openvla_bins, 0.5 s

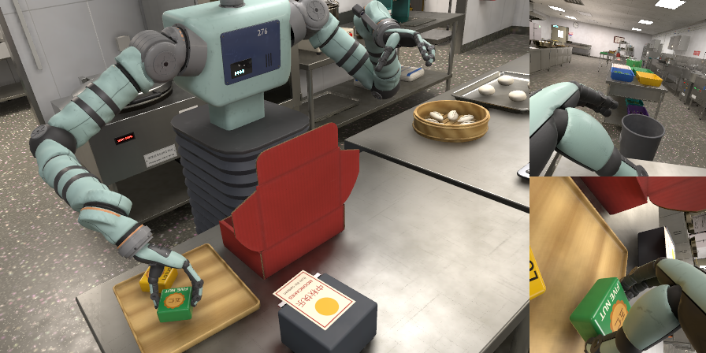R -160 224 753, 11 99 10, 99 -11 0, 53, tips 13 6 105, 18 71 105, 3 72 105. L 285 -235 864, -27 85 -44, -82 3 57, 81, tips 13 10 103, 18 -89 104, 3 -89 105. Base. Camera 591, -10 -87 -49

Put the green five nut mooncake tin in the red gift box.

166 63 158 123 97 109 120 128 128 128 128 128 128 128 128 128 128 128 128 128 128 128 255 128 128 128 128 128 128 128 128 128 128 128 128
